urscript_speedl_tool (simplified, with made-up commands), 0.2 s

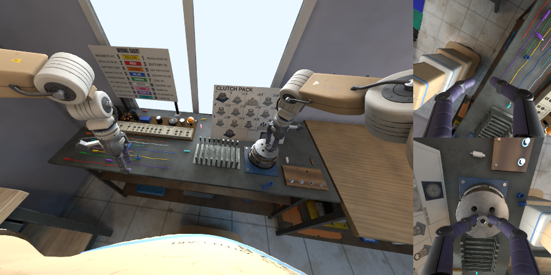R 282 502 380, 0 100 0, -11 0 -99, 16, tips 0 -15 145, 0 18 146. L -278 435 245, -2 99 -11, -38 10 92, 27, tips 0 22 146, 0 -22 147. Base. Head 8 49. Camera 1436, 0 76 65, 100 0 0

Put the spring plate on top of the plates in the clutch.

right: speedl(in_tool([0.002, 0.002, 0.064, 0.00, 0.00, 0.00]), a=5)
right: rq_move(252)
right: set_thumb([0.000, 0.000, 0.000])
right: set_index([0.000, 0.000, 0.000])
left: speedl(in_tool([0.000, 0.000, 0.000, 0.00, 0.00, 0.00]), a=5)
left: rq_move(198)
left: set_thumb([0.000, 0.000, 0.000])
left: set_index([0.000, 0.000, 0.000])
set_base([0.000, 0.000, 0.00])
set_head([0.00, 0.00])
